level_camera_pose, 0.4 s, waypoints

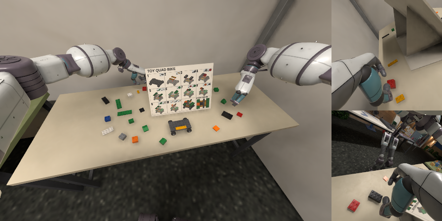R 417 479 462, 1 100 0, -62 1 -78, 26, tips 24 26 133, 25 90 135, 9 55 93. L -186 538 711, 1 100 0, -93 1 -38, 13, tips 24 -34 133, 26 -82 135, 8 -54 93. Base. Head 6 51. Camera 605, 0 77 63, 100 0 0
R604620366501600500438501422026t500500500i500500500m500500500 L454634428501600500407501462013t500500500i500500500m500500500 B500500500 E500500

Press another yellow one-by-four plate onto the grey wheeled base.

Rm499500500 L478641429500600501407500463014
